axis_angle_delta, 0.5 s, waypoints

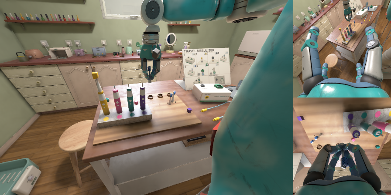R 390 -384 193, 0 -1 -100, 100 9 0, 5, tips 0 -8 123, 9 0 123, 0 10 124, -9 0 123. L 398 173 420, 14 -91 -40, -86 -31 40, 126, tips 0 73 123, 73 0 123, 0 -73 123, -73 0 123. Base. Head -49 33. Camera 135 -67 349, 55 -63 -55, -75 -66 0

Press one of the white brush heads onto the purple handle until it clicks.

right position: 0.1 2.1 2.2; rotation: 0.00 0.00 1.00 20.9; gripper: 0.0; thumb: 0.0 1.4 -0.8; index: -2.0 0.2 -1.3; middle: 0.0 -2.3 -1.6; ring: 2.1 0.2 -1.3
left position: 0.0 0.0 0.0
base: 0.0 0.0 0.0
head: 0.2 -0.1
